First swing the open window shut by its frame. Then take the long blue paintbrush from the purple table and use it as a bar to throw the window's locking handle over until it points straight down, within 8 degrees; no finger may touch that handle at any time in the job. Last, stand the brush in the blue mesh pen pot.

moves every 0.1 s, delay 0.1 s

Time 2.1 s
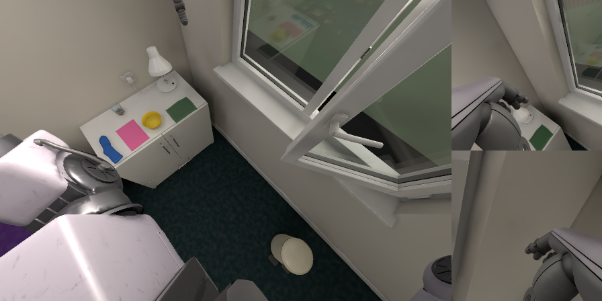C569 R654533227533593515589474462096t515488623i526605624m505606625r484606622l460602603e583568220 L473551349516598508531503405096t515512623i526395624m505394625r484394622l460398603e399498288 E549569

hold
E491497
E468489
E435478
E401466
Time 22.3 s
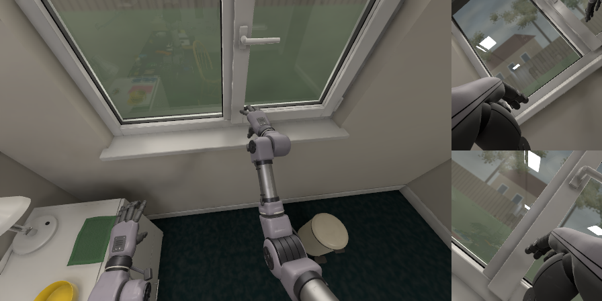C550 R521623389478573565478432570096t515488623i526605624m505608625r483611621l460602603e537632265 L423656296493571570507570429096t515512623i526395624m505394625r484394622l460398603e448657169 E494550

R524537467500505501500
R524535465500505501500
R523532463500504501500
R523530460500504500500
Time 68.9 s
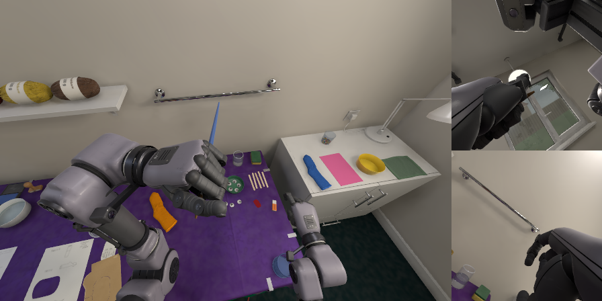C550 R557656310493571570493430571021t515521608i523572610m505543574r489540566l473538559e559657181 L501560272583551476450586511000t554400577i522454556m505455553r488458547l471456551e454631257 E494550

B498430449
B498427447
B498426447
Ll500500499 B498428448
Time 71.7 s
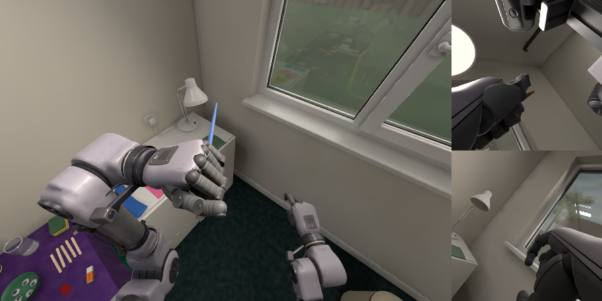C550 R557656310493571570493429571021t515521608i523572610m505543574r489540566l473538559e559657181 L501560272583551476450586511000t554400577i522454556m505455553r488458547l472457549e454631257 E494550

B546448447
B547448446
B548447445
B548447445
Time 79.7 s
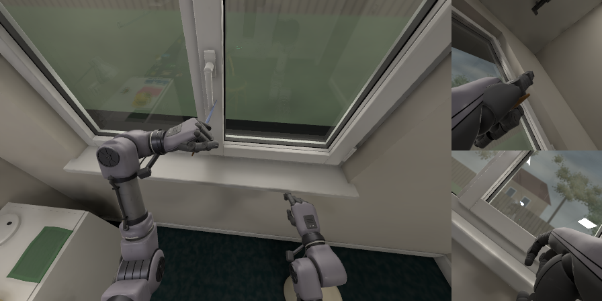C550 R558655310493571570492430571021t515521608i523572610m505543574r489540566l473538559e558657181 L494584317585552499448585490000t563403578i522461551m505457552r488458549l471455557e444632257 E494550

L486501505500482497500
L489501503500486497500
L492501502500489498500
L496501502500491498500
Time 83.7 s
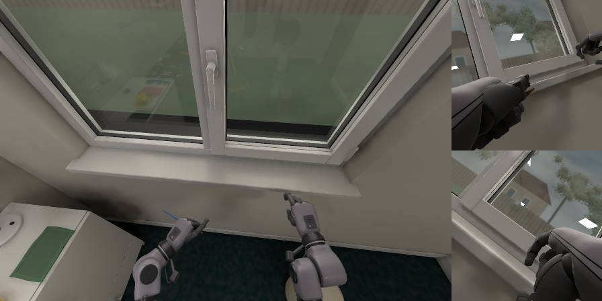C550 R557656310493571570493430571021t515521608i523572610m505543574r489540566l473538559e558657181 L476675295560570539472564428000t554400578i522454556m505456553r488458547l472457548e454659181 E494550

Lt498501503i500501493m500500496
hold
Lt498502503
Lt498501502
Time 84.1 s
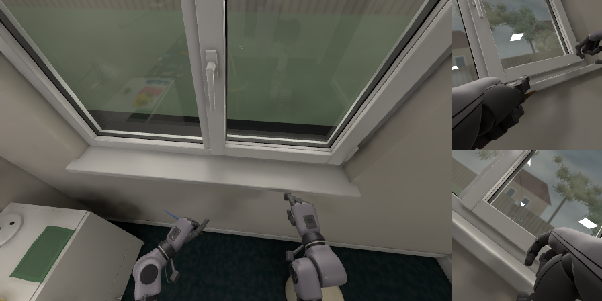C550 R557656310493571570493430571021t515521608i523572610m505543574r489540566l473538559e558657181 L476675295560570539472564428000t553401581i522455552m505456550r488458547l472457548e454659181 E494550

Lt497501502
hold
Lt497500502
hold
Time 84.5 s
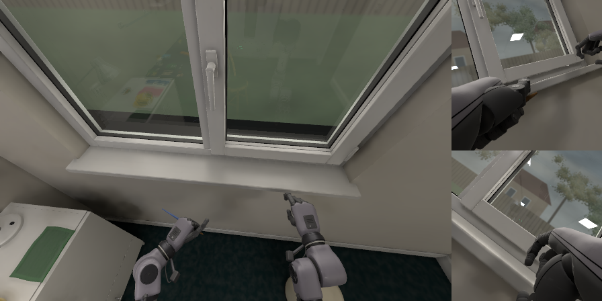C550 R557656310493571570493430571021t515521608i523572610m505543574r489540566l473538559e558657181 L476675295560570539472564428000t551403583i522455551m505457550r488458546l472457548e454659181 E494550

Lt497500501
Lt496499500
hold
hold
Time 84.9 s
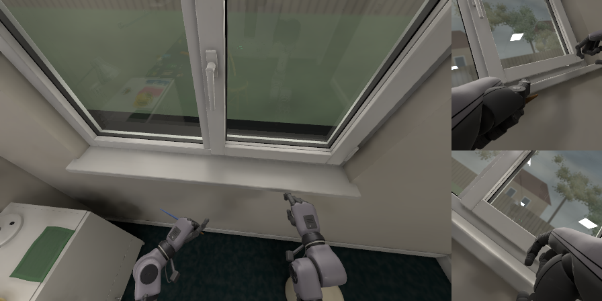C550 R557656310493571570493430571021t515521608i523572610m505543574r489540566l473538559e558657181 L476675295560570539472564428000t550403584i522455552m505457550r488458546l472457548e454659181 E494550

B499501502
B499502506
B499504512
B499507519
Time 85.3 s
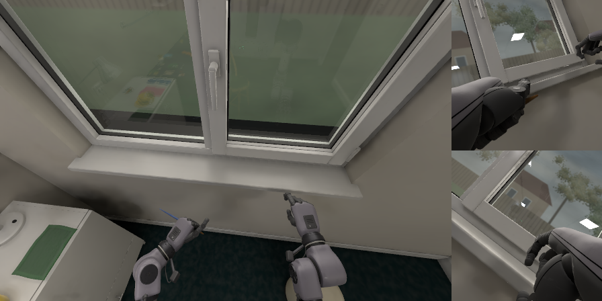C550 R557656310493571570493430571021t515521608i523572610m505543574r489540566l473538559e559657181 L476675295560570539472564428000t549403584i522455552m505457550r488458546l472457548e454659181 E494550

B498509526
B497511533
B496513539
B496515545
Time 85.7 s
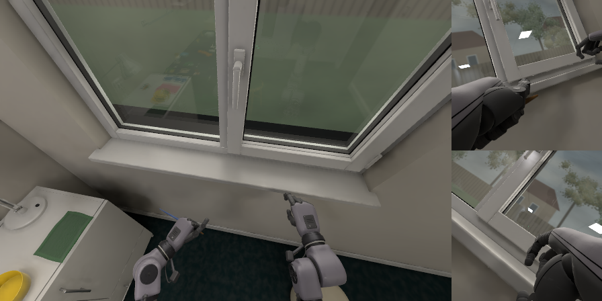C550 R557656310493571570493430571021t515521608i523572610m505543574r489540566l473538559e559657180 L476675295560570539472564428000t549403584i522455552m505457550r488458546l472457548e454659182 E494550

B495517551
B495519557
B494521562
B494522566
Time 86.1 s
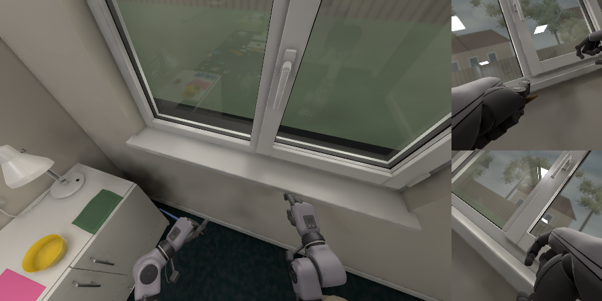C550 R557656310493571570493430571021t515521608i523572610m505543574r489540566l473538559e558657181 L476675295560570539472564428000t549403584i522455552m505457550r488458546l472457548e454659181 E494550

B493523570
B493525574
B492526577
B492527580
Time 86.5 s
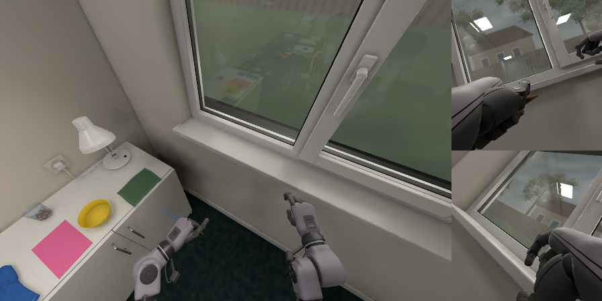C550 R557656310493571570493430571021t515521608i523572610m505543574r489540566l473538559e559657180 L476675295560570539472564428000t549403584i522455552m505457550r488458546l472457548e455659183 E494550

B492527582
B492527582
B491528583
B491529586
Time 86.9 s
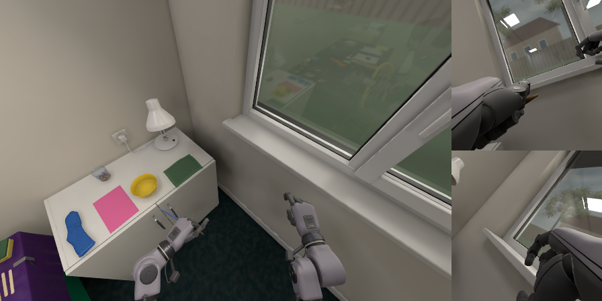C550 R557656310493571570493430571021t515521608i523572610m505543574r489540566l473538559e558657181 L476675295560570539472564428000t549403584i522455552m505457550r488458546l472457548e454659181 E494550

B491528586
B491528587
B491528585
B492528583
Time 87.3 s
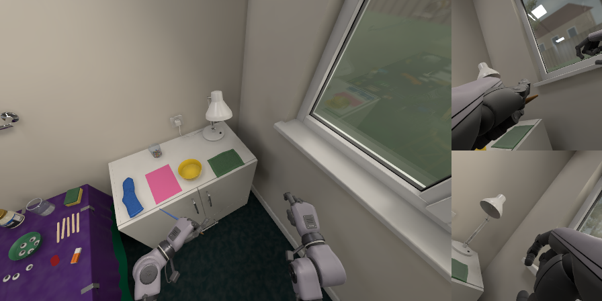C550 R557656310493571570493430571021t515521608i523572610m505543574r489540566l473538559e559657179 L476675295560570539472564428000t549403584i522455552m505457550r488458546l472457548e455659183 E494550

B492527581
B492526578
B492525574
B493524572
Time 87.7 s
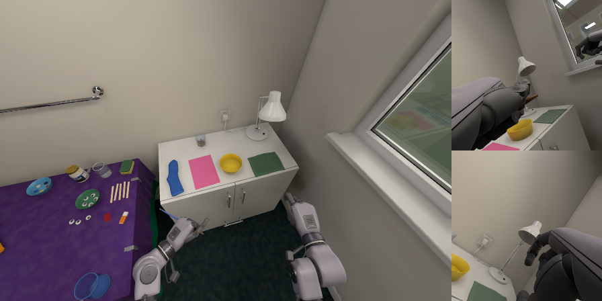C550 R557656310493571570493430571021t515521608i523572610m505543574r489540566l473538559e558657181 L476675295560570539472564428000t549403584i522455552m505457550r488458546l472457548e454659181 E494550

B494522568
B494521563
B494520558
B495518552
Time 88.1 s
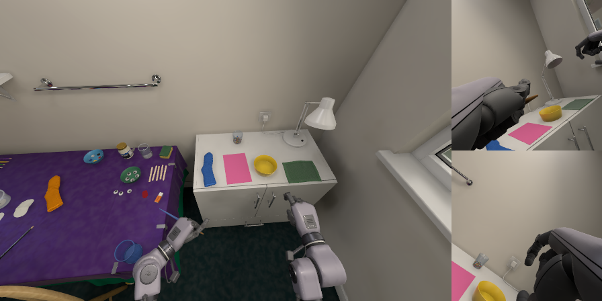C550 R557656310493571570493430571021t515521608i523572610m505543574r489540566l473538559e559657180 L476675295560570539472564428000t549403584i522455552m505457550r488458546l472457548e455659182 E494550

B496516548
B497513541
B497511535
B497510529
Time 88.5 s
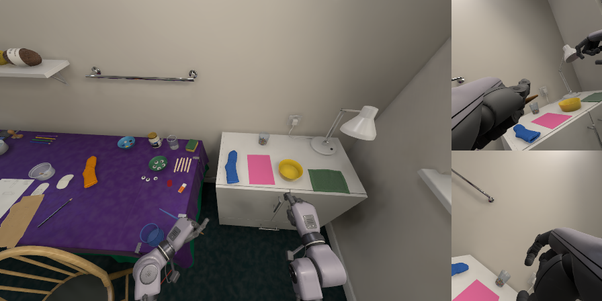C550 R557656310493571570493430571021t515521608i523572610m505543574r489540566l473538559e559657180 L476675295560570539472564428000t549403584i522455552m505457550r488458546l472457548e454659182 E494550

B498508522
B499505516
B499503509
hold
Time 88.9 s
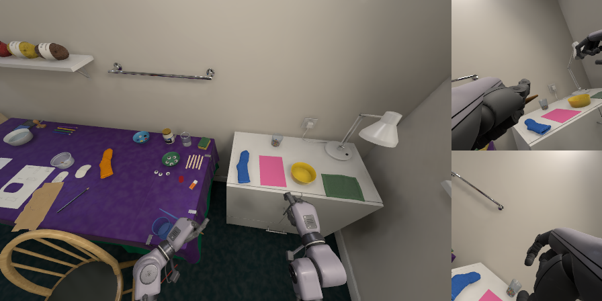C550 R557656310493571570493430571021t515521608i523572610m505543574r489540566l473538559e558657181 L476675295560570539472564428000t549403584i522455552m505457550r488458546l472457548e454659181 E494550

hold
hold
hold
hold
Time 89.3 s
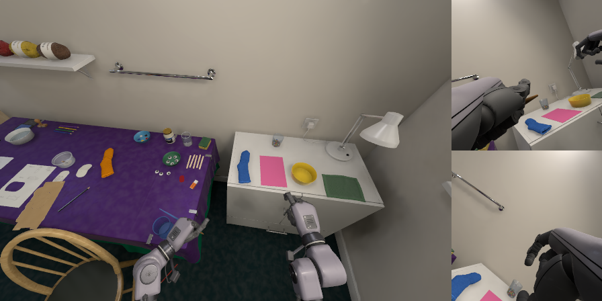C550 R557656310493571570493430571021t515521608i523572610m505543574r489540566l473538559e558657181 L476675295560570539472564428000t549403584i522455552m505457550r488458546l472457548e454659181 E494550

L496497500498499496500
L492494501495499491500
L488491501493499487500
L487489501492498485500
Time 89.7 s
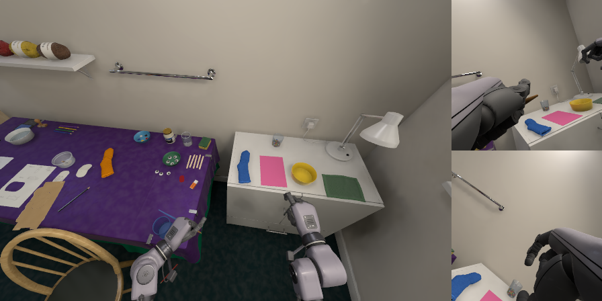C550 R557656310493571570493430571021t515521608i523572610m505543574r489540566l473538559e558657181 L474674295564567537476563426000t549403584i522455552m505457550r488458546l472457548e450659181 E494550

L486488501492497484500
L486489501492497484500
L486489501491498484500
L487489501491498484500
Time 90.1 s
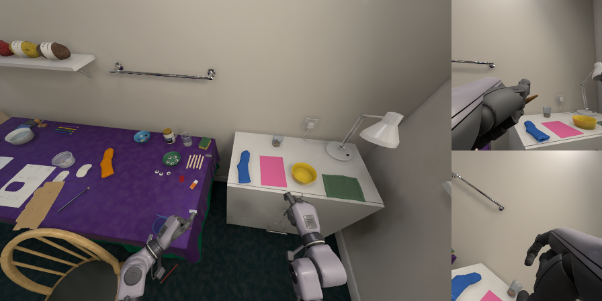C550 R557656310493571570493430571021t515521608i523572610m505543574r489540566l473538559e558657181 L469668295577555532493557418000t549403584i522455552m505457550r488458546l472457548e439659180 E494550

L486490502492498484500
L485491502492498484500
L485493503492498485500
L484495505493499485500
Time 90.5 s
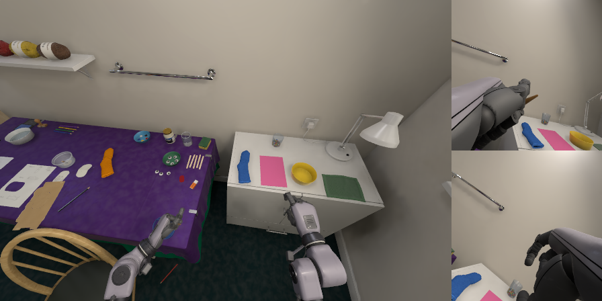C550 R557656310493571570493430571021t515521608i523572610m505543574r489540566l473538559e559657181 L463663296588538528509544411000t549403584i522455552m505457550r488458546l472457548e428657180 E494550

L484497506494499486500
L483498507494499487500
L483499508494500487500
L483499508494500486500
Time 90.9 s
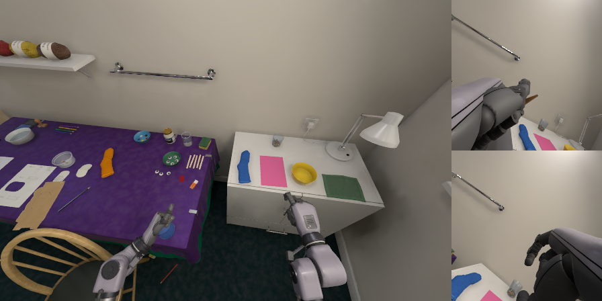C550 R557656310493571570493430571021t515521608i523572610m505543574r489540566l473538559e558657181 L456661299594521526518532407000t549403584i522455552m505457550r488458546l472457548e418655182 E494550

L482498508494500486500
L482498507494500486500
L484499507495500488500
L488499505496500491500
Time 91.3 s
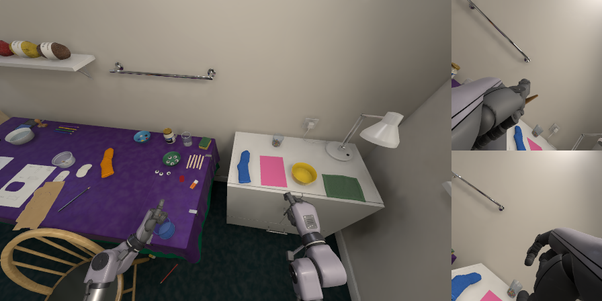C550 R557656310493571570493430571021t515521608i523572610m505543574r489540566l473538559e558657181 L448660302597504525524520405000t549403584i522455552m505457550r488458546l472457548e410652186 E494550

L494499503498500495500
hold
hold
hold
L500511500500500501500
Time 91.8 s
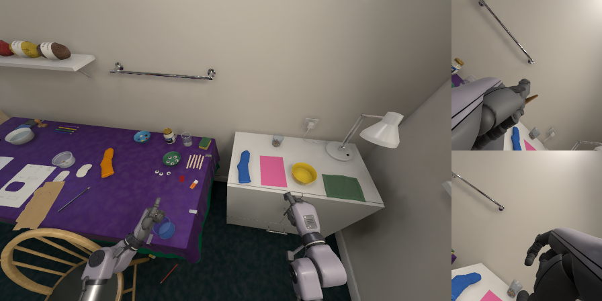C550 R557656310493571570493430571021t515521608i523572610m505543574r489540566l473538559e558657181 L446659303597498525525516404000t549403584i522455552m505457550r488458546l472457548e408651188 E494550

L500521500501500502500
L500525501502500503500
L500525501502500504500
L500525501501500504500
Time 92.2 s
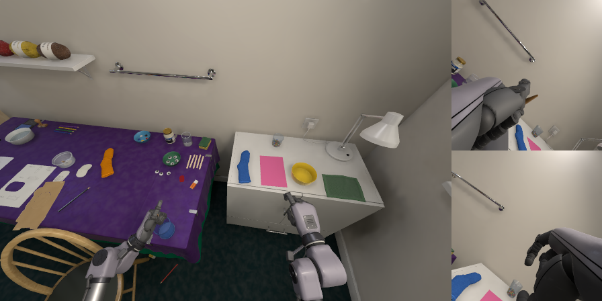C550 R557656310493571570493430571021t515521608i523572610m505543574r489540566l473538559e558657181 L446666303597500525524518405000t549403584i522455552m505457550r488458546l472457548e410653190 E494550

L500526500501500503500
L500527501501500503500
L500525501501500504500
L500526501501500504500
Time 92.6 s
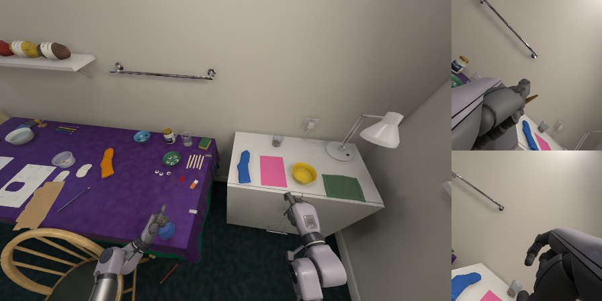C550 R557656310493571570493430571021t515521608i523572610m505543574r489540566l473538559e558657181 L446678303597504525524521405000t549403584i522455552m505457550r488458546l472457548e413654193 E494550

L500526500501500504500
L500525500501500504500
L500522501501500503500
L500513501501500502500
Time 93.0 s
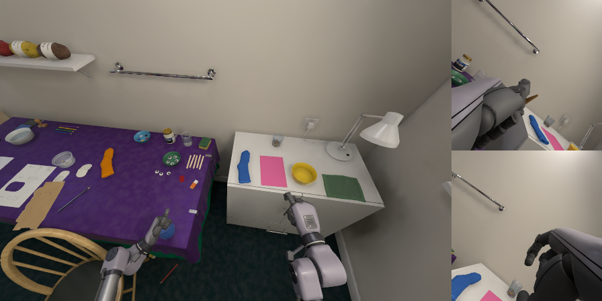C550 R557656310493571570493430571021t515521608i523572610m505543574r489540566l473538559e558657181 L446689304596509525522524405000t549403584i522455552m505457550r488458546l472457548e416655198 E494550

hold
hold
hold
Lt514500495i500497516m500498516r500499515l500497515
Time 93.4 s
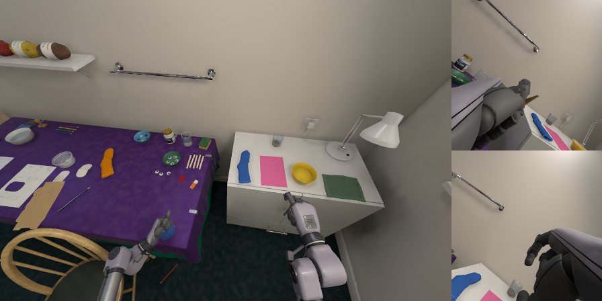C550 R557656310493571570493430571021t515521608i523572610m505543574r489540566l473538559e558657181 L446692304596511525522525406000t549404585i522455552m505457550r488458546l472457548e417655200 E494550

Lt517500492i501480537m500488536r500490534l498490526
Lt516500493i502470545m500485540r500487539l497480533
Lt506501497i501478530m500478536r499479536l497482525
Lt500501501i501484515m500474526r499480524l498488515
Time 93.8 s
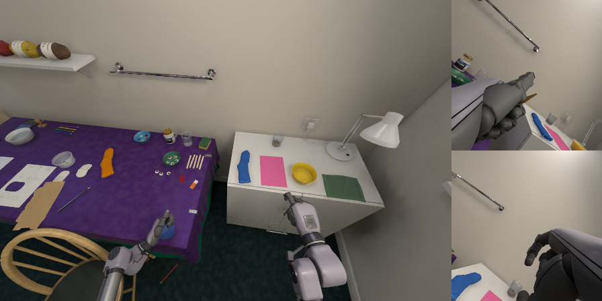C550 R557656310493571570493430571021t515521608i523572610m505543574r489540566l473538559e558657181 L446692304596511525522525406000t565404578i523442586m505450581r488453576l470449573e417655200 E494550

Li501489507m500474519r499481516l498491508
Lt498500501i501491505r499483510
Li501493504m500490504r499488506l499495503
hold
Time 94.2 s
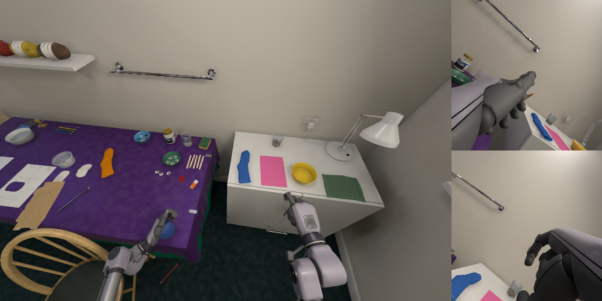C550 R557656310493571570493430571021t515521608i523572610m505543574r489540566l473538559e558657181 L446692304596511525522525406000t565404579i524422602m505420610r487429603l468434589e417655200 E494550

hold
Lr500499500
hold
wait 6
L492495503
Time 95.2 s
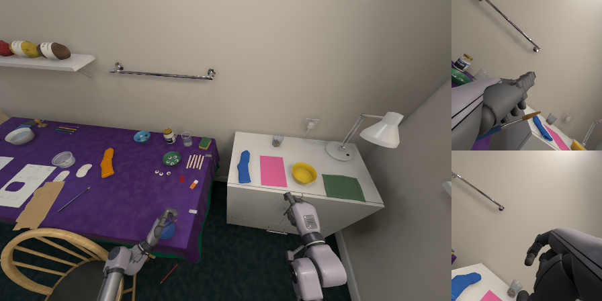C550 R557656310493571570493430571021t515521608i523572610m505543574r489540566l473538559e558657181 L446692304596511525522525406000t564404579i524420605m505417611r486422606l467432591e417655200 E494550

L484489507
L481483508
L483479508
L484470507
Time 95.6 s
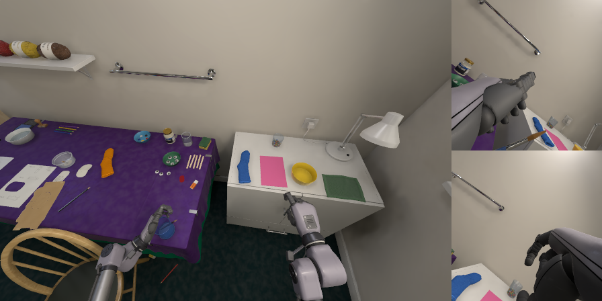C550 R557656310493571570493430571021t515521608i523572610m505543574r489540566l473538559e558657181 L440687306596511525522525406000t564404579i524420605m505417611r486422606l467432591e413653201 E494550

L484461507
L484456507
L484456507
L487462506
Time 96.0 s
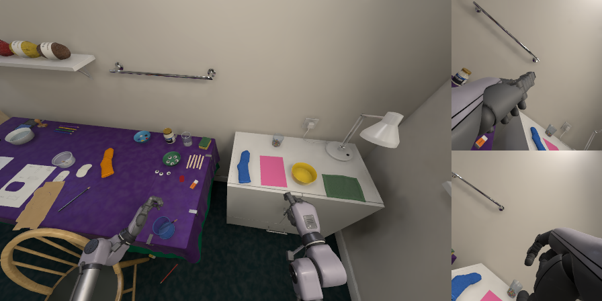C550 R557656310493571570493430571021t515521608i523572610m505543574r489540566l473538559e559657181 L433670309596511525522525406000t564404579i524420605m505416611r486422606l467432591e405650199 E494550

L490471504
L495485502
hold
hold
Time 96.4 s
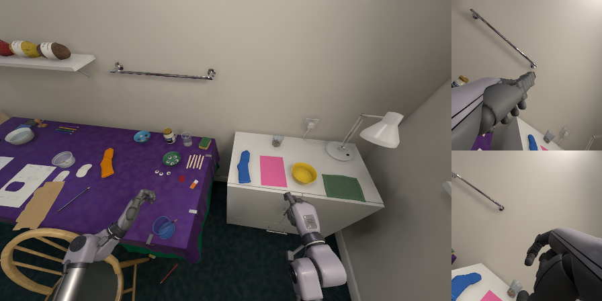C550 R557656310493571570493430571021t515521608i523572610m505543574r489540566l473538559e559657181 L429660311596511525522525406000t564404579i524420605m505416611r486422606l467432591e398646198 E494550

hold
hold
hold
hold
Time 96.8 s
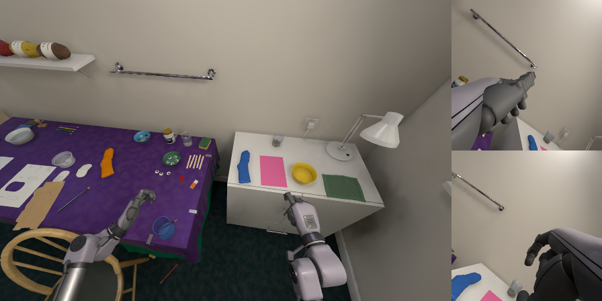C550 R557656310493571570493430571021t515521608i523572610m505543574r489540566l473538559e558657181 L429660311596511525522525406000t564404579i524420605m505416611r486422606l467432591e398646198 E494550

hold
hold
hold
hold
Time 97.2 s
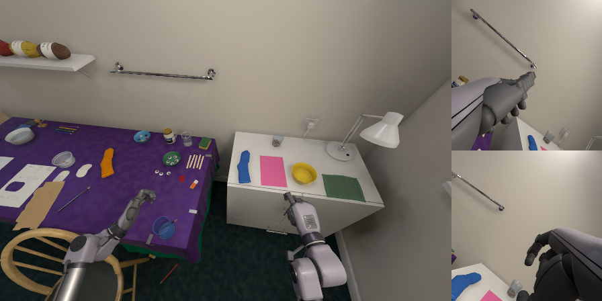C550 R557656310493571570493430571021t515521608i523572610m505543574r489540566l473538559e558657181 L429660311596511525522525406000t564404579i524420605m505416611r486422606l467432591e398646198 E494550

done
